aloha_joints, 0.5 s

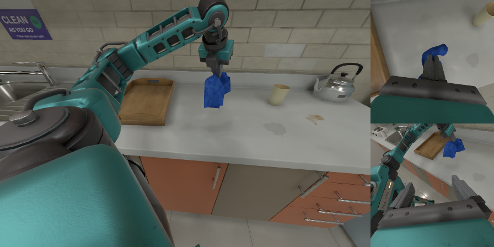R joints 81 36 -29 109 -61 85 -7, 349 -60 1229, -5 87 -49, 100 3 -4, 94. L joints 95 67 -69 106 -112 95 56, 509 379 1083, 54 22 -81, 38 -93 0, 4. Torso joints 146. Camera 95 67 1233, 50 61 -61, 77 -63 0
[1.656, 1.169, -1.207, 1.858, -1.953, 1.664, 0.972, 0.04, 1.406, 0.634, -0.505, 1.909, -1.062, 1.487, -0.120, 1.00, 0.146]

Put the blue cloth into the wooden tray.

[1.650, 1.428, -1.169, 1.866, -1.951, 1.690, 0.924, 0.03, 1.408, 0.633, -0.505, 1.908, -1.061, 1.488, -0.120, 1.00, 0.145]
